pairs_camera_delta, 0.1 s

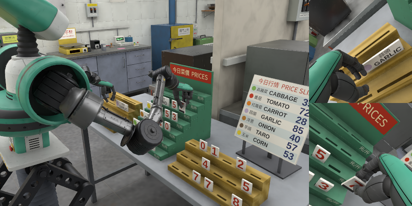R 133 6 1208, 17 88 45, 76 -40 51, 1, tips 15 37 124, 23 53 126, 6 53 125, -10 42 56, -22 41 51. L -268 -22 1544, 10 91 40, -77 32 -54, 18, tips 15 -31 125, 24 -63 126, 6 -63 125, -10 -40 66, -22 -39 60. Base. Camera 662, -3 -94 -35

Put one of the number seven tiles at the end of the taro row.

R: position x=+3 y=-26 z=+43 rotation rx=-1.4 ry=-0.5 rz=+1.4 grip=-1 thumb thumb_x=+2 thumb_y=+11 thumb_z=-4 index index_x=-1 index_y=-6 index_z=-2 middle middle_x=+0 middle_y=-5 middle_z=-2 ring ring_x=+0 ring_y=+0 ring_z=+0 little little_x=+1 little_y=+0 little_z=+0 | L: position x=-49 y=+11 z=+26 rotation rx=+2.0 ry=+0.7 rz=-2.2 grip=-1 thumb thumb_x=+0 thumb_y=+1 thumb_z=+0 index index_x=+0 index_y=+0 index_z=+0 middle middle_x=+0 middle_y=+1 middle_z=+0 ring ring_x=+0 ring_y=+0 ring_z=+0 little little_x=+0 little_y=+0 little_z=+0 | base forward=+0 left=+0 turn_left=+0.0
